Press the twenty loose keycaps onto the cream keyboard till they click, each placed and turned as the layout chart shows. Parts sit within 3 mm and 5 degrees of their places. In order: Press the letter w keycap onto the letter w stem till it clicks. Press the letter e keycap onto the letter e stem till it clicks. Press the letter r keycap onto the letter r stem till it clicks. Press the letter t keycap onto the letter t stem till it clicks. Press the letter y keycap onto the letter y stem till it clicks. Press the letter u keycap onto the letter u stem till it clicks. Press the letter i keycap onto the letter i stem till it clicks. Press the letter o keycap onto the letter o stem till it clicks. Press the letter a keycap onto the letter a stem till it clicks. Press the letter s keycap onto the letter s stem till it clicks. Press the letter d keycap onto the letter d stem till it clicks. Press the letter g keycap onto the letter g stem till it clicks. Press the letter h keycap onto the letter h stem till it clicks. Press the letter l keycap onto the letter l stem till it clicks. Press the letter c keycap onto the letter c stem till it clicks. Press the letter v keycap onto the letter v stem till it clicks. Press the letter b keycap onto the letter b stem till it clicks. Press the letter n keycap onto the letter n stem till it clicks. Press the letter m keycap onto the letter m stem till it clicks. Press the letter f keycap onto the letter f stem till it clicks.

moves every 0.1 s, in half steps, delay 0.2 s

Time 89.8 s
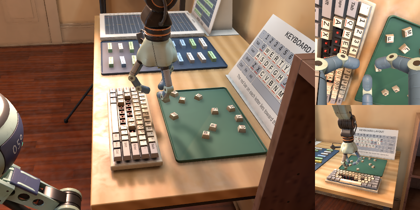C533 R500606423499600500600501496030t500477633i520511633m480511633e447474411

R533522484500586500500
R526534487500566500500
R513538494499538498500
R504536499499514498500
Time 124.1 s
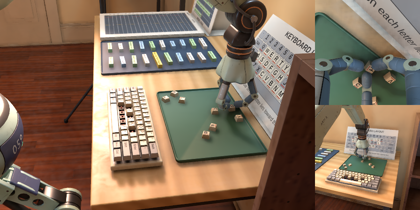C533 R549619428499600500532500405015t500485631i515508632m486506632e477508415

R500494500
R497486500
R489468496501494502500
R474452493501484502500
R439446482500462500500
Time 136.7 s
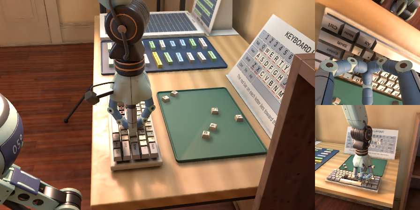C533 R486612396499600500489500599000t500492633i506503634m493504633e446472400

R500526500t500506496i490495494m509495494
Rt500507496i489494493m511494493
R502520499
R502502499t500506498m509495495
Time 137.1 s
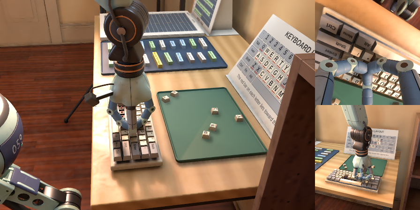C533 R486613396500600500489500599000t500493631i506503631m493503631e446473400

R502488499
R500486500m509495494
hold
hold
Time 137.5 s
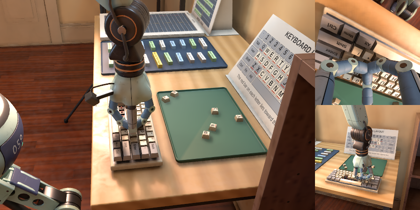C533 R486612395499600500489500599000t500493632i506503632m494503632e445472400

hold
hold
R508480504
R521460511500502500500t500499498i497499496m502499496
R550462524500504500500t500489501i508506499m492505499
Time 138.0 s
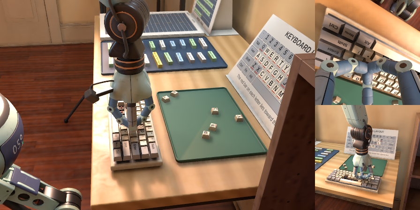C533 R486611396499600500490500599000t500493632i506503633m494503632e445472400

R577476539500504500500t500484501i514509500m486508500
R594490548500504500500
R598498550500506500500
R598500550500508500500
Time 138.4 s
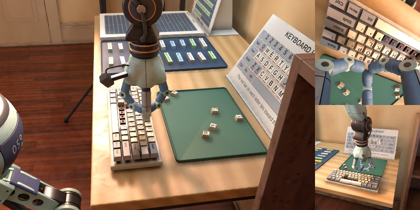C533 R496604400499600500491500600013t500484632i511507631m488507631e444471402

R599502551m499501501
R598510550502506499500
R597518548502506499500t500501500
R586530544500506497500
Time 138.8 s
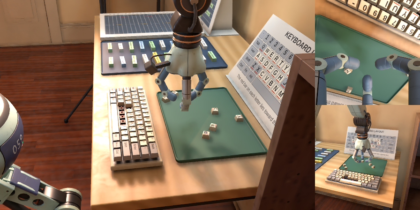C533 R518604411498600500496500600030t500477633i519512633m480511632e456480407

R570540537500504497500
R542542521
R515536506
R502522499
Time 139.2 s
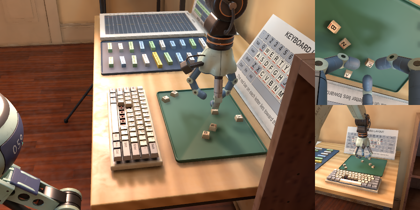C533 R536610421499600500500500600030t500477633i520512633m480511633e468494411

hold
hold
hold
R500512500t500505500i496497500m505497500
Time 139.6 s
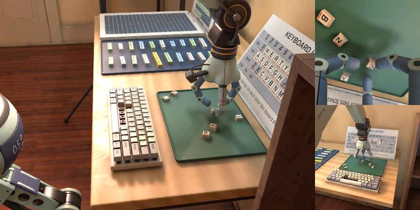C533 R538616421499600500500500600030t500477633i520512633m480511633e471498412

R500522500
R500516500i496497500m505497500
R500504500t500503500i496497500m505497500
Rt500503500i496498500
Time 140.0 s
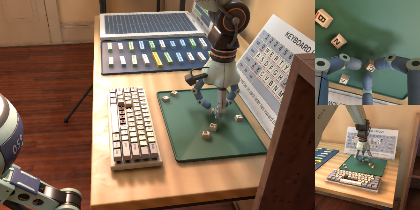C533 R538618421499600500500500600023t500481633i517510633m483510633e472499412

Rt500499500i499500500m501499499
Rt500501498i496498497m504498497
hold
Rt500502499i495498497m505498497
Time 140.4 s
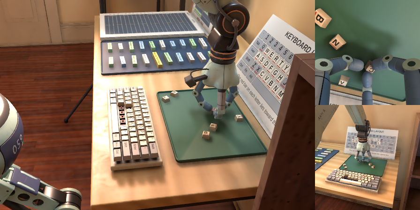C533 R538618421499600500500500600016t500484633i514508633m486507633e472499412

hold
Rt500501500
hold
hold
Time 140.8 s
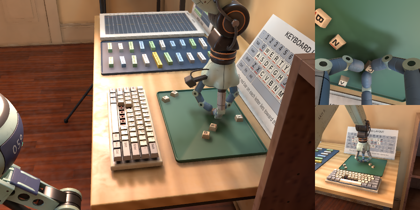C533 R538619421499600500500500600015t500485631i514507632m486506633e472499412

R500494500
R498486501
R490468500
R476450499
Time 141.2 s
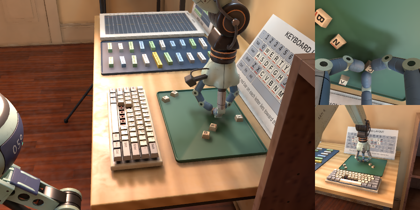C533 R538618421499600500500500600014t500485631i514507632m486506633e472499412

R445448498500496500500
R415456496500492500500
R397468495501490502500
R391480494500490503500
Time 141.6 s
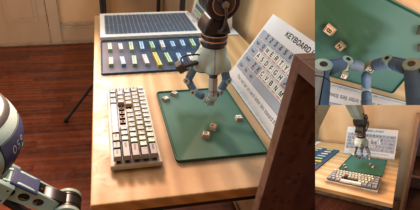C533 R530608421500600500498500600014t500485631i514507632m486506633e465490411

R388490494498492501500
R388498494498492501500
R388502494500490503500
R391506494500490503500
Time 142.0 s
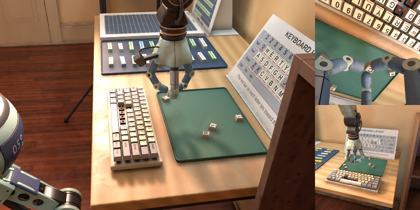C533 R506604420500600500491500600014t500485631i514507632m486506633e451476410

R399516495501492502500
R412524496501492502500
R445526498
R476526499
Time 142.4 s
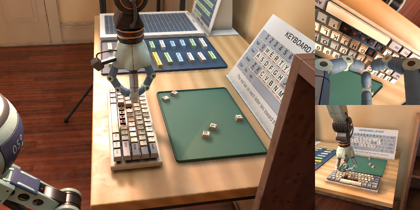C533 R483606419500600500485500599014t500485631i514507632m486506633e439469409

R493526501
R500520500
R500510500
hold
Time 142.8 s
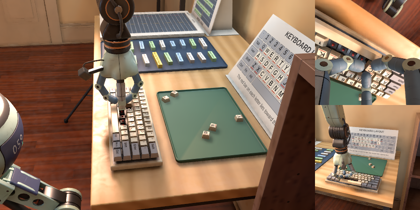C533 R477612419499600500483500599014t500485631i514507632m486506633e440470409

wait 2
R503500500i496499498m504500498
Rt500497501i499501499m501502499
Rt500494501i503503500m497504500
Rt500494501i504504500m496505500
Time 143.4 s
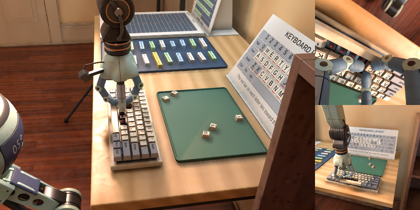C533 R478612419499600500483500599014t500485631i514507632m486506633e442470410

R500496500t500496501m495504501
R500492500m497502500
hold
hold
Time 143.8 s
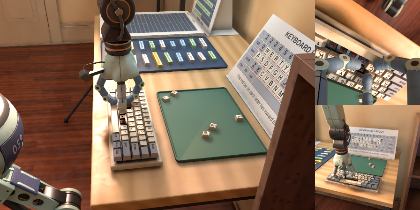C533 R478612419499600500483500599025t500479632i518510632m483510633e441470410

hold
R500500503t500506500i496498500m504498500
R498500504
R498500507t500505500i496498500m504498500
R498500507t500504500i496498500m504497500
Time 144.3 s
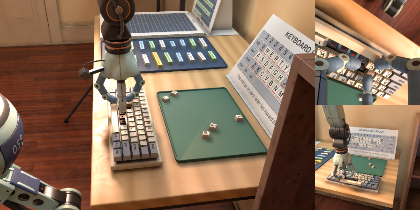C533 R478611419499600500483500599025t500480633i518510632m482511632e441470409

R499500506t500504500i496498500m504497500
R500500503t500504500i496497500m504497500
Rt500504500i496497500m504498500
R500504500t500505500i496497500m504498500
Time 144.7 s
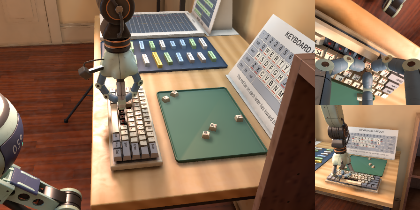C533 R477611420499600500483500599013t500486633i513508632m487507633e441470410

R500508500t500505500i496498500m504498500
R500508500t500505500i496498500m504498500
R500510500t500504500i496498500m505497500
R500516500t500501499i498499499m502499499
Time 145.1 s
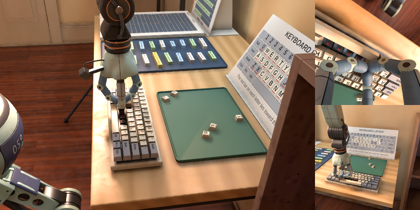C533 R477612421499600500483500599002t500492633i508505633m491505633e441470410

R498520501t500504497i495496496m505497496
R498524501t500507496i491495494m509495494
Rt500508496i490494494m510494494
R498518501
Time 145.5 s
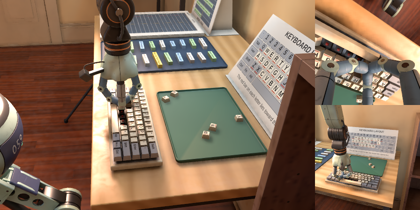C533 R477613421500600500483500599000t500493632i507504632m493504632e442471410

R498502501
R498486501
R498486501
R499492498
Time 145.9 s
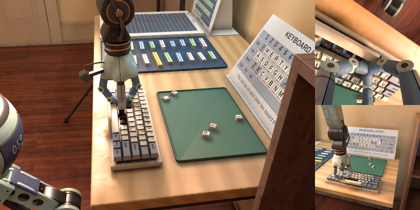C533 R477613421500600500483500599000t500494632i506504631m494504632e442471410

hold
hold
hold
hold
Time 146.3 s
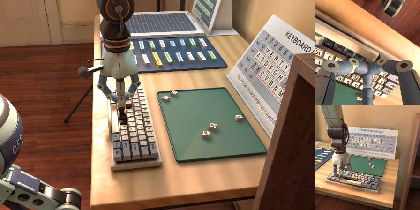C533 R477611420499600500483500599000t500494633i506504632m494504632e440470410

R509476498i492495494m508495494
R524456499t500499498i499499497m501499497
R556458497500502500500t500488501i509505500m492505500
R589474493t500483500i514508500m486508500
R612488490498504501500t500486501i512508501
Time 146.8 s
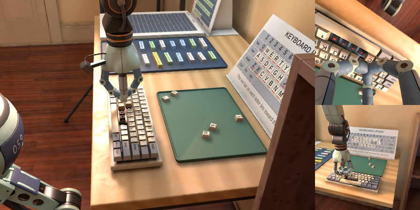C533 R480606420499600500483500599000t500494633i506504632m494504632e437468409

R619496490t500493500i507504501m492504501
R619500490500504500500
R621502488500504497500
R624502489500504497500
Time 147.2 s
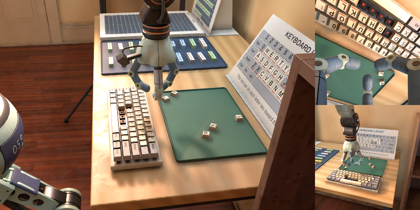C533 R502603418498600500486500599028t500477633i519511632m481511632e447473409

R624504489
R621512491499504498500
R619524492
R603536492500504497500
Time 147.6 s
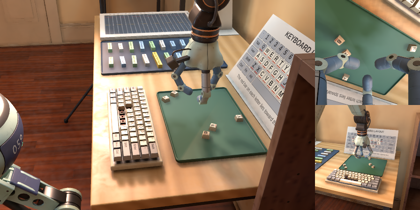C533 R528604416498600500488500599029t500477633i519511632m480511633e462486408

R579542494
R546542497
R517538499
R503522500
